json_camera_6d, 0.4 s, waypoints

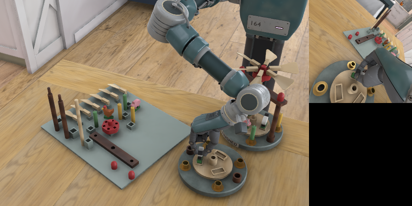R 131 136 1100, -8 82 56, -96 -21 17, 0, tips 15 37 124, 16 59 125, 6 45 63, -10 43 56, -22 42 51. Base. Camera 869, 0 -79 -62
{"arm": {"position": [0.131, 0.136, 1.100], "rotation": [-0.257, 0.530, -0.808, -0.963, -0.207, 0.171], "gripper": 0.000, "thumb": [0.015, 0.037, 0.124], "index": [0.016, 0.059, 0.125], "middle": [0.006, 0.045, 0.063], "ring": [-0.010, 0.043, 0.056], "little": [-0.022, 0.042, 0.051]}, "base": [0.000, 0.000, 0.000]}

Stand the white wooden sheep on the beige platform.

{"arm": {"position": [0.131, 0.143, 1.101], "rotation": [-0.258, 0.602, -0.756, -0.964, -0.207, 0.165], "gripper": 0.000, "thumb": [0.017, 0.050, 0.120], "index": [0.018, 0.045, 0.120], "middle": [0.006, 0.045, 0.063], "ring": [-0.010, 0.042, 0.056], "little": [-0.022, 0.042, 0.051]}, "base": [0.000, 0.000, 0.000]}
